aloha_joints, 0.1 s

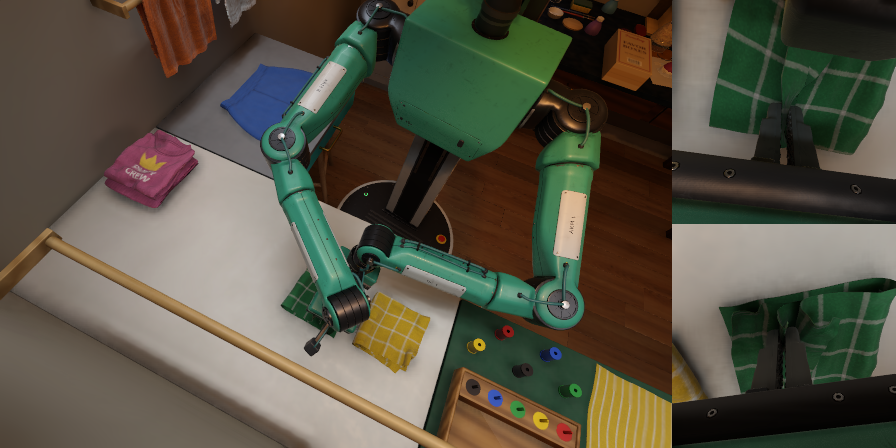R joints 76 1 -90 60 -105 96 50, 653 18 808, -8 -23 -97, 16 -96 21, 4. L joints 66 25 -84 103 58 -78 88, 563 4 807, 22 -18 -96, 15 -96 22, 7. Torso joints 597. Base. Camera 866 102 1664, -45 -21 -87, -56 83 9
[1.159, 0.428, -1.464, 1.797, 1.007, -1.356, 1.544, 0.06, 1.335, 0.023, -1.574, 1.040, -1.826, 1.681, 0.876, 0.04, 0.597, 0.000, 0.000, 0.000]

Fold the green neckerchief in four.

[1.186, 0.402, -1.485, 1.782, 1.021, -1.398, 1.555, 0.36, 1.333, 0.053, -1.552, 1.067, -1.809, 1.665, 0.867, 0.35, 0.597, 0.000, 0.000, 0.000]
